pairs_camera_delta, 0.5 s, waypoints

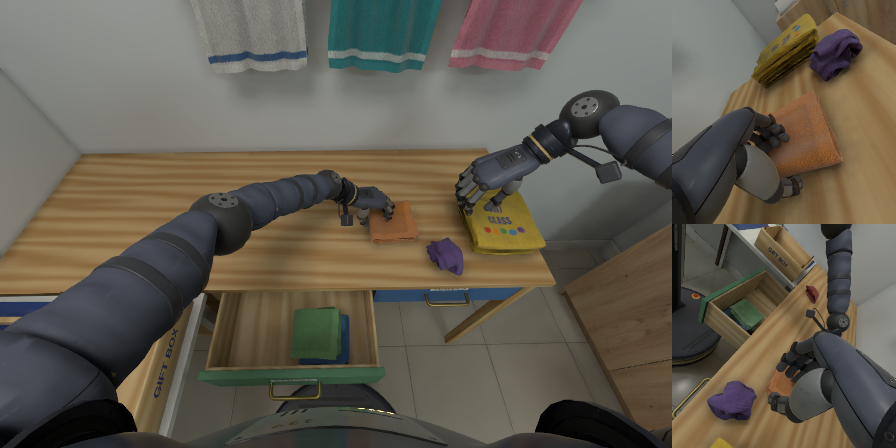R 300 -35 580, 0 58 81, -99 12 -8, 28, tips 15 25 124, 21 68 125, 4 69 125, -12 68 122, -28 71 109. L 119 -11 819, 19 54 82, -95 31 3, 49, tips 15 -15 124, 21 -78 125, 4 -79 125, -12 -79 122, -28 -81 109. Base. Head 0 54. Camera 1464, 0 -58 -81

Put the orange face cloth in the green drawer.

R: position x=+0 y=+0 z=+0 grip=+1 thumb thumb_x=+0 thumb_y=+0 thumb_z=+1 index index_x=+1 index_y=+1 index_z=+0 middle middle_x=+0 middle_y=+0 middle_z=-1 ring ring_x=+0 ring_y=-1 ring_z=-1 little little_x=+0 little_y=+0 little_z=+0 | L: position x=+0 y=+0 z=+0 rotation rx=+0.0 ry=+0.0 rz=+0.0 grip=+1 thumb thumb_x=+0 thumb_y=+0 thumb_z=+0 ring ring_x=+0 ring_y=+0 ring_z=+0 little little_x=+0 little_y=+0 little_z=+0 | base forward=-1 left=+0 turn_left=+0.1
